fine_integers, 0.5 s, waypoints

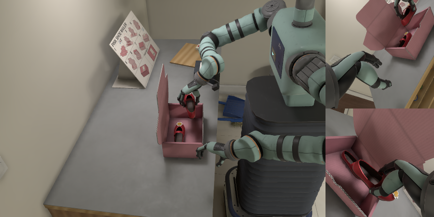R 429 62 135, 0 -1 -100, 99 11 0, 39, tips 12 12 104, 18 62 105, 4 64 105. L 359 368 136, 23 -11 -97, -87 41 -26, 50, tips 13 -8 104, 17 -71 106, 4 -71 105. Base. Camera 407 1034 937, 11 -76 -64, -99 -7 -8
42881,6235,13455,20896,23350,-140,3885,1236,1190,10425,1776,6228,10537,363,6443,10547,35893,36822,13636,-15972,25258,-3312,5019,1275,-791,10446,1738,-7070,10554,374,-7068,10509,0,0,0

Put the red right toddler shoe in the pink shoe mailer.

43121,14842,12383,22634,21739,-7,2428,1388,2940,10133,1697,5166,10318,316,5760,10317,35874,36893,13634,-15960,25256,-3317,5043,1287,-759,10447,1736,-7073,10552,376,-7053,10506,-1,4,0
